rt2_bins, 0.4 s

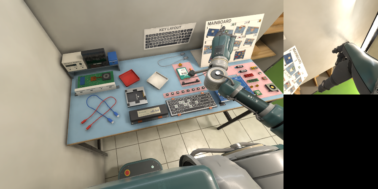R 532 -479 343, 53 -80 -29, 64 14 76, 72, tips 15 -12 123, 16 105 124, 6 44 75, -10 40 66, -21 39 59. Base. Head -11 59. Camera 118 -19 714, 50 -10 -86, -20 -98 0

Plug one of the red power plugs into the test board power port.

0 104 116 110 209 80 76 64 128 128 128 128 128 128 128 128 128 128 128 128 128 128 128 128 128 128 128 128
